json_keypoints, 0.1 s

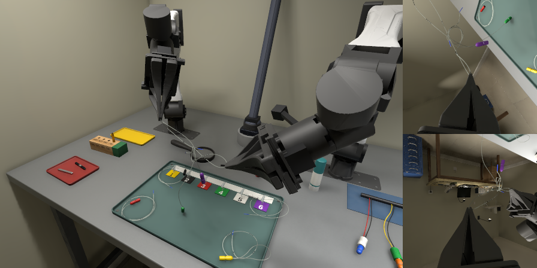R 403 -83 236, 73 53 -44, -64 75 -17, 1. L 442 98 196, 39 -76 -53, -7 55 -84, 0. Camera 751 217 422, -77 -44 -46, -49 87 -1
{"right": {"points": [315.4, -146.1, 288.6, 409.3, -90.5, 237.7, 396.0, -75.0, 234.2]}, "left": {"points": [395.4, 189.1, 259.1, 441.3, 103.6, 187.7, 442.6, 92.7, 204.5]}}

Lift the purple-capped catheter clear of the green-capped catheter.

{"right": {"points": [314.5, -150.2, 289.3, 408.7, -95.1, 238.4, 395.8, -79.7, 235.2]}, "left": {"points": [396.5, 193.1, 257.7, 443.3, 108.1, 186.5, 444.4, 97.1, 203.2]}}
